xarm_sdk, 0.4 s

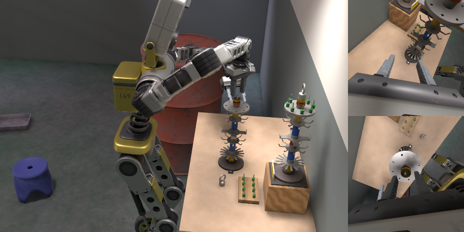R 397 0 379, 0 -1 -100, -72 -69 1, 42. L 405 158 248, 29 -67 -68, -92 -39 0, 56. Base. Camera 339 -1601 1205, -11 85 -52, 99 14 1
right.set_servo_cartesian([396.5, 0.1, 378.9, 179.6, -0.1, -46.3])
right.set_gripper_position(327)
left.set_servo_cartesian([405.4, 158.2, 247.6, -179.9, -46.8, -67.1])
left.set_gripper_position(436)
base.move(0.0, 0.0, 0.0)

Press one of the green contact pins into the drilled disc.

right.set_servo_cartesian([405.0, -13.0, 398.6, 179.3, 0.1, -35.4])
left.set_servo_cartesian([405.4, 158.4, 247.8, -179.9, -46.8, -67.1])
base.move(-0.2, 0.0, 0.0)
